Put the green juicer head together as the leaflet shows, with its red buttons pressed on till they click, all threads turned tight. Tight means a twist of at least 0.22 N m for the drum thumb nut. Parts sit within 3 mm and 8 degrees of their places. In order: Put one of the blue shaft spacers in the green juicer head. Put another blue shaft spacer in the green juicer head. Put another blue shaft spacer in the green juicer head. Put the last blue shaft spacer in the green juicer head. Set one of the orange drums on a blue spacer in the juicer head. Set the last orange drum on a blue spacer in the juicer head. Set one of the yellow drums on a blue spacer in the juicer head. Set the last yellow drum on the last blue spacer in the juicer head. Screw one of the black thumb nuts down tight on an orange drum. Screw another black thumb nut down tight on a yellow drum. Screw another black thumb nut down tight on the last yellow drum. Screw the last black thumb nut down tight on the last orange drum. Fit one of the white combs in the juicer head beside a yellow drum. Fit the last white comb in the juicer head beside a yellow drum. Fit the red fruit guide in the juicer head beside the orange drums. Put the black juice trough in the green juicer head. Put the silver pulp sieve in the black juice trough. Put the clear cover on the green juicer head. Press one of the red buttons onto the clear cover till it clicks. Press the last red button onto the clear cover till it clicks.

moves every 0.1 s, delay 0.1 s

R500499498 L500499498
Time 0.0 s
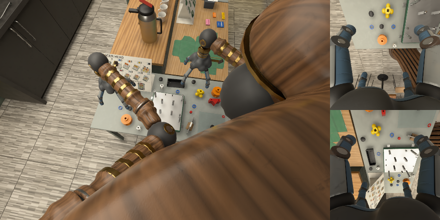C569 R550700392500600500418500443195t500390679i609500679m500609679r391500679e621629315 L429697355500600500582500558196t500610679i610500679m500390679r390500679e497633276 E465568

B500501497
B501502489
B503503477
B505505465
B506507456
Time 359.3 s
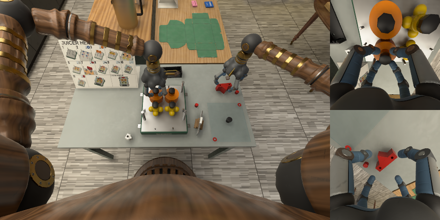C564 R597685390500600500490500599104t500438679i561500679m500562679r438500679e650595302 L487674367499600500581501442044t500532679i532500679m500468678r468501678e394560348 E500564

L499499499500489500500
hold
hold
Lt500499500i499500500
L499499499501502500500t500495500i495500500m500504500r504499500
L499499499501504500500
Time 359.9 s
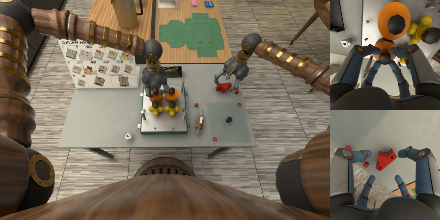C564 R597685391500600500490500599104t500438679i561500679m500562679r438500679e650595302 L487674367499600501586501449042t500530679i531500679m500469679r469500679e394560348 E500564

L499500499500505500500t500495500i495500500m500504500r504500500
L499500499500507500500t500495500i494500500m500504500r504500500
L499499499500513499500t500499500i495500500m500504500r499500500
L499499499500521499500t500499499i498500499m501501499r501500499e501498501
L499500498500532500500t500494497i493500496m501507496r508500496
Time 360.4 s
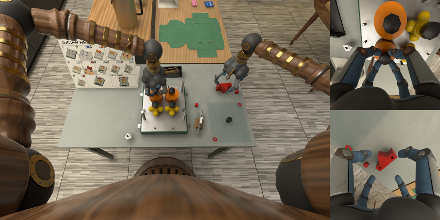C564 R597685391500600500490500599104t500438679i561500679m500562679r438500679e650595302 L487674367500600501576500435035t500526680i525500680m499473679r471500679e394559348 E500564

L499500498500541500500t500489494i487500492m501513493r515500493e505493502
L499499499500545500500t500487493i482501490m501518491r518499491
L499499499500547500500t500488494m500517492r517500492e505492502
L499499499500547500500
L499498499500546500500e503496501
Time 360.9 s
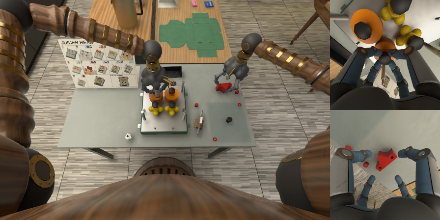C564 R597686391500600500490500599104t500438679i561500679m500562679r438500679e650595302 L487675366500600500504500400031t500525678i524500678m500474678r474500678e396556349 E500564

L499498499500546500500e503495501
L499499499500546500500e505494502
L499499499500547500500
L499499499500547500500e503496501
L499498499500546500500i484499491m499515492
